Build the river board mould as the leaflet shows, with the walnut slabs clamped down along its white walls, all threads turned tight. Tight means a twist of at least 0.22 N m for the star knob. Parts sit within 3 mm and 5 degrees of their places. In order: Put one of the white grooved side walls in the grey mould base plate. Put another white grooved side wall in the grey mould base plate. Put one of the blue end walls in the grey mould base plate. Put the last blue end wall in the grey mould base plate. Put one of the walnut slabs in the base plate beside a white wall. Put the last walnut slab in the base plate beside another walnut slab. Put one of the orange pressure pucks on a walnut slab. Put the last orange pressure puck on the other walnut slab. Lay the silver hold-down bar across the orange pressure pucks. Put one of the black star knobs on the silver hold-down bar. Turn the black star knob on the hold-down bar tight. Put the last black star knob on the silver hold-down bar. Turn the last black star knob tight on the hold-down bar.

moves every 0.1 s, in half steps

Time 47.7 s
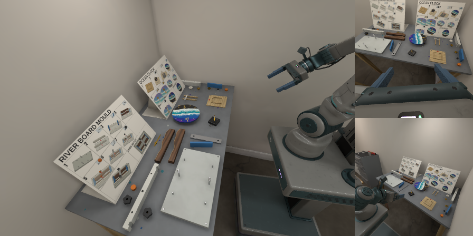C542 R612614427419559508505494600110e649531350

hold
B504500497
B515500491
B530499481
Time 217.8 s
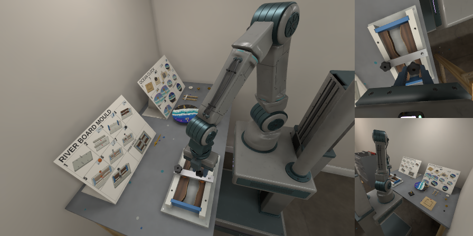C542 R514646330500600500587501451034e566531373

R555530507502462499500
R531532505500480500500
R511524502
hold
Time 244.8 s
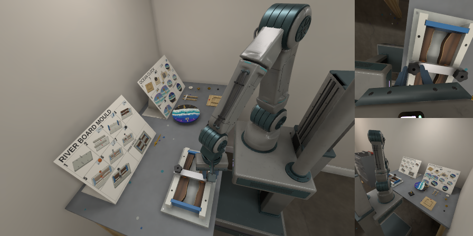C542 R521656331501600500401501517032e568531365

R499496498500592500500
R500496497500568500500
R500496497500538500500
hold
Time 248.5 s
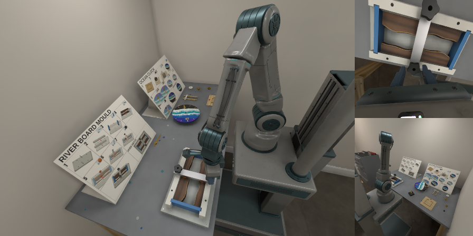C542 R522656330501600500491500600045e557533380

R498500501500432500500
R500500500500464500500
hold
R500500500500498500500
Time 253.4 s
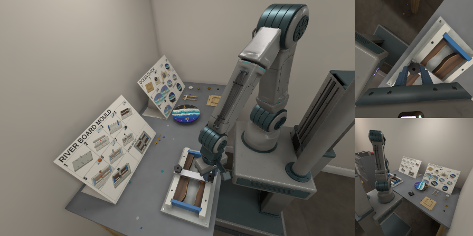C542 R521657331501600500408501460032e567531366

R500498497498522501500
R500498497500520500500
R500498497500520500500
R500498497498520501500
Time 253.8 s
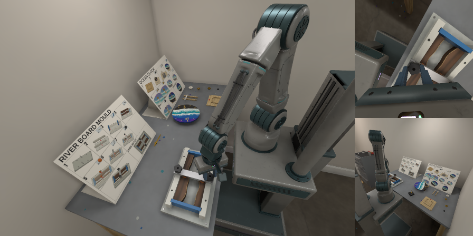C542 R521657331501600500404501473032e567531366

R500498497498520501500
R500498497498520501500
R500498497500520500500
R500498497500520500500
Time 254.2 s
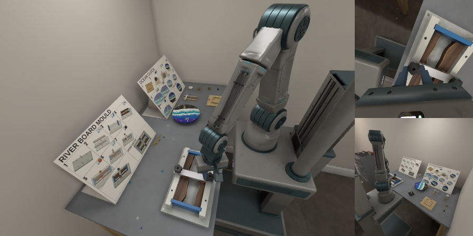C542 R522657331501600500401501485032e568531366

R500500500500496500500
hold
hold
hold
hold
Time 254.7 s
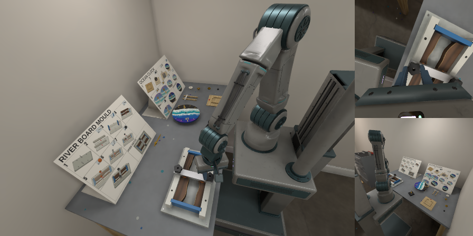C542 R522657331500600500401501484032e568531366

R501500502500508500500
R501500502500516500500
R501500502500516500500
hold
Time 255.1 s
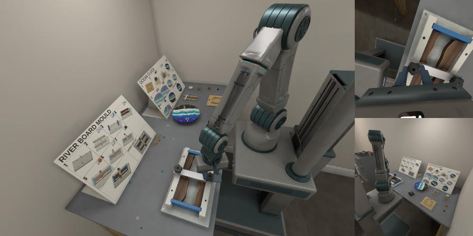C542 R521657331500600500401500490032e568531366

hold
R501500502500506500517
hold
hold
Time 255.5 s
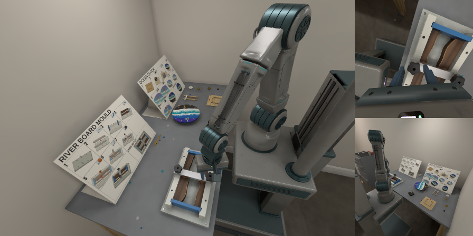C542 R522657331500600500400500492049e568531366

hold
R499496498
R500478500
R500458500500500500540
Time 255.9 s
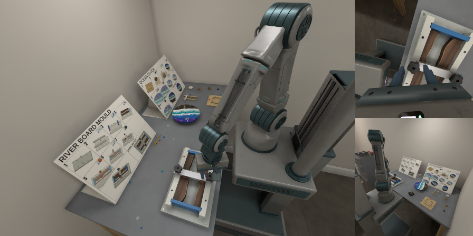C542 R521654331500600500400500492054e569531366

R501436502500500500540
R501422502500500500540
R501414502
R501418502
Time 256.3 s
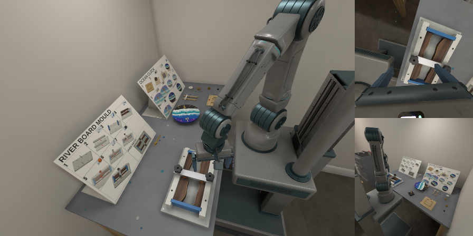C542 R522640331500600500400500492110e579528372

R501434502
R500454500
R500476500500500500500
R500492500
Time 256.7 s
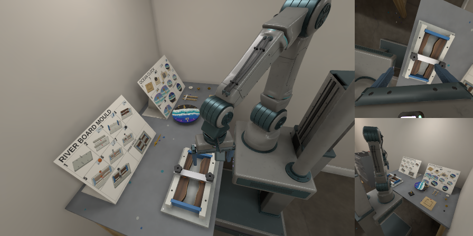C542 R522630331500600500400500492110e584528376

hold
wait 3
R500504500
hold
hold
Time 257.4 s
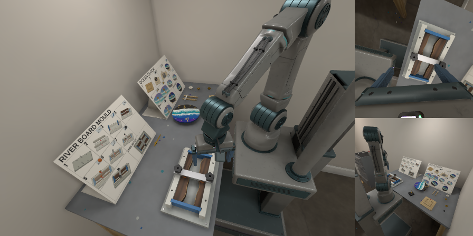C542 R522630331500600500400500492110e584528376

hold
hold
hold
hold
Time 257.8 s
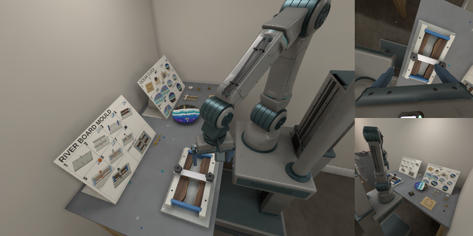C542 R522630331500600500400500492110e584528376

hold
hold
hold
